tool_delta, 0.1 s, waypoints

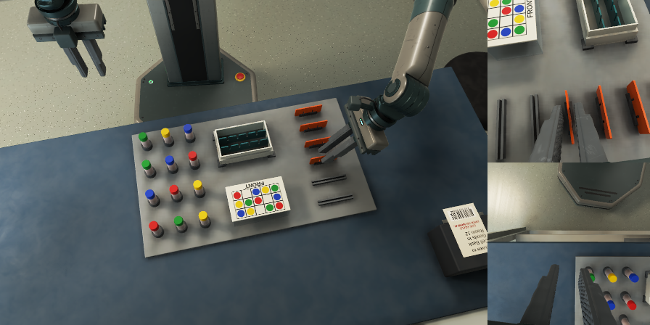R -336 737 570, 0 100 0, 100 0 6, 28. L 205 940 459, -49 87 -10, -20 0 98, 17. Base. Camera 1791, 0 91 42, 100 0 0

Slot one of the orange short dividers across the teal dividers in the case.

R500500500500500500500 L500500501501500500483 B500499500
